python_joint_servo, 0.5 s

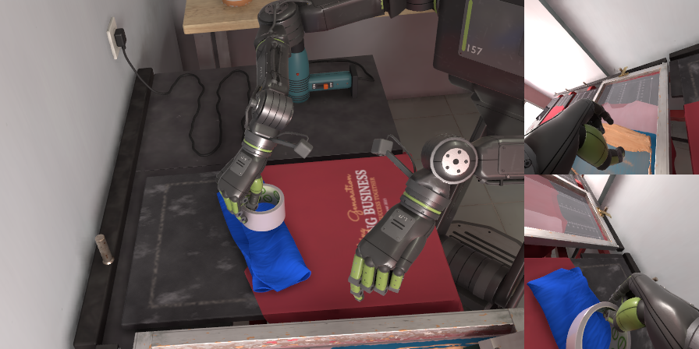R joints 78 41 -84 84 52 -64 55, 621 -226 87, -1 0 -100, 100 -8 -1, 0, tips 15 38 124, 16 56 125, 7 45 63, -10 43 56, -22 42 51. L joints 92 27 -89 74 -121 61 -130, 677 114 202, 13 -2 -99, -99 9 -14, 28, tips 15 -17 124, 15 -77 125, 6 -44 74, -10 -41 66, -21 -39 60. Torso joints 397. Camera 1164 428 946, -50 -55 -66, -68 72 -8
right.servo_j([1.356, 0.723, -1.461, 1.470, 0.904, -1.114, 0.954])
right.gripper.move(0.000)
right.move_thumb(0.015, 0.038, 0.124)
right.move_index(0.016, 0.056, 0.125)
right.move_middle(0.007, 0.045, 0.063)
right.move_ring(-0.010, 0.043, 0.056)
right.move_little(-0.022, 0.042, 0.051)
left.servo_j([1.614, 0.467, -1.549, 1.290, -2.115, 1.056, -2.270])
left.gripper.move(0.028)
left.move_thumb(0.015, -0.017, 0.124)
left.move_index(0.015, -0.077, 0.125)
left.move_middle(0.006, -0.044, 0.074)
left.move_ring(-0.010, -0.041, 0.066)
left.move_little(-0.021, -0.039, 0.060)
torso.move(0.397)

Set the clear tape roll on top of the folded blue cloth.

right.servo_j([1.316, 0.701, -1.500, 1.382, 0.884, -1.016, 0.943])
right.move_thumb(0.019, 0.065, 0.112)
right.move_index(0.021, 0.030, 0.112)
right.move_middle(0.007, 0.044, 0.063)
right.move_ring(-0.010, 0.044, 0.055)
left.servo_j([1.616, 0.468, -1.548, 1.291, -2.113, 1.058, -2.270])
left.move_thumb(0.015, -0.018, 0.124)
left.move_index(0.015, -0.077, 0.126)
left.move_ring(-0.010, -0.040, 0.066)
left.move_little(-0.021, -0.039, 0.059)
torso.move(0.396)
